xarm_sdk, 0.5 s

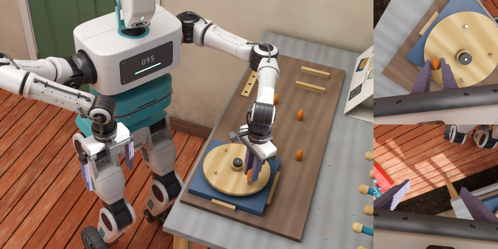R 350 -280 181, 0 0 -100, 0 100 0, 128. L 559 109 117, 0 0 -100, -99 16 0, 23. Base. Camera 1240 -733 1312, -56 47 -68, 61 79 4
right.set_servo_cartesian([349.8, -280.0, 180.8, 180.0, 0.0, -180.0])
right.set_gripper_position(850)
left.set_servo_cartesian([559.0, 109.2, 117.1, 179.8, -0.2, -99.0])
left.set_gripper_position(153)
base.move(0.0, 0.0, 0.0)

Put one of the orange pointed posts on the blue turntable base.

left.set_servo_cartesian([558.1, 104.6, 109.2, 179.8, -0.3, -99.0])
left.set_gripper_position(93)
base.move(-0.1, 0.0, 0.0)
